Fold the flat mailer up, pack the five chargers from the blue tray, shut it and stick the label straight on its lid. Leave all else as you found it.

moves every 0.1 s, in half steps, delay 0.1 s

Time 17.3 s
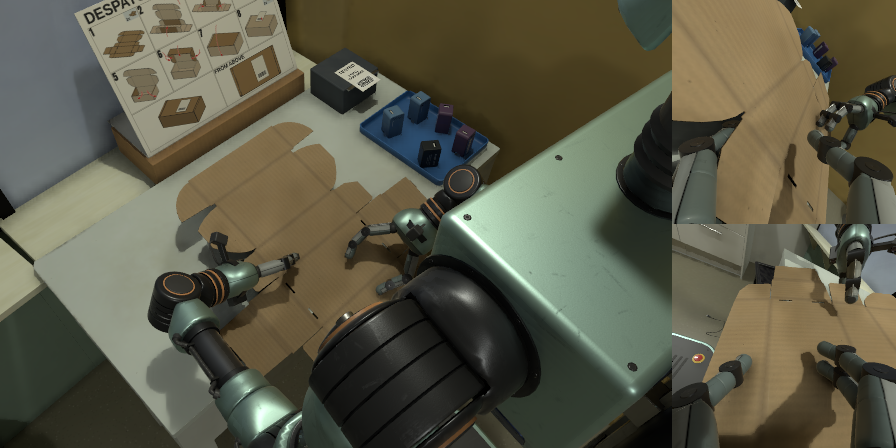C553 R523728395428555458433462564071t500456646i512544646m488543646e612681357 L482721394561547563574438475050t500534645i512466647m488467646e495678296

R494498505471500470500i500501500m500501500 L502498499504502503500
R494498505471500470500 L502496499513510511500
R496502505473500471500t500499500m500502500 L503496496521518518500i500503499
R498506501476498472500i500501500m500503501 L504496495524522524500i500505499
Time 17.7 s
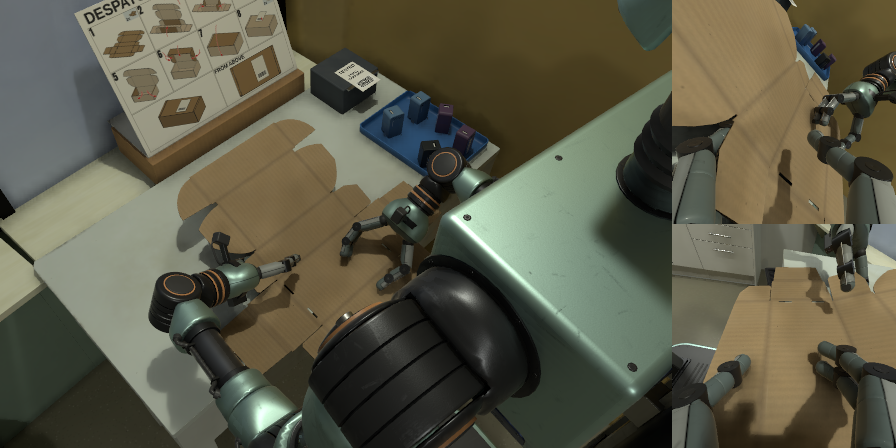C553 R522726396438558447429487569072t500455645i512544646m488543646e604681364 L482721394563547563576445465052t500534645i512462647m488467646e495678297

R502508499479498477500t500499500m500504501 L506498495524522524500i500507499
L506496495524522524500i500507499
R503508496494500492500m500504502 L507498492524522524500i500507499
L507500492524522524500i500508499
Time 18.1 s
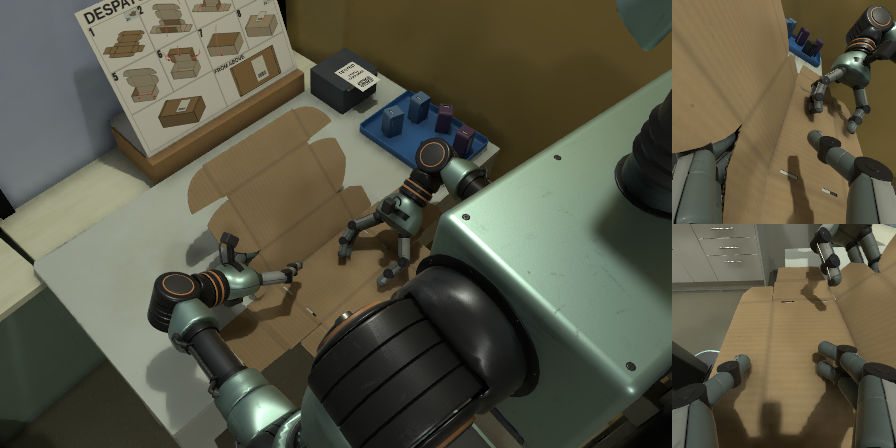C553 R522726396444559442428499569074t500454645i512545646m488544646e602680367 L483721393564547561577466446052t500534645i512464647m488467646e495678296

L506502495526522523500i500508499
L507502496526522523500i500509499
L507502496526522523500
Rm500504501 L507502496524522524500
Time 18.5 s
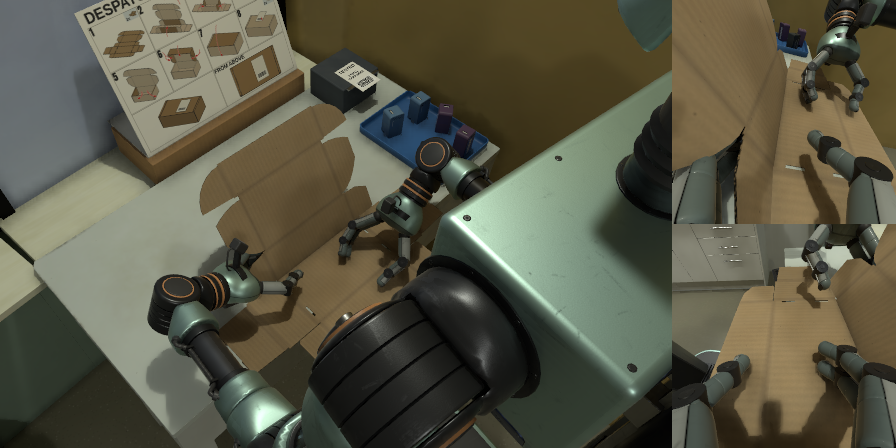C553 R522726396444559442428499569074t500454645i512545646m488544646e602680367 L484721391565546560571489431050t500534645i512467646m488467646e495678296

L505502497524524524500
L505502497523524522500
Rm500505501 L505504497523522522500
Rm500505502 L504504498525522521500
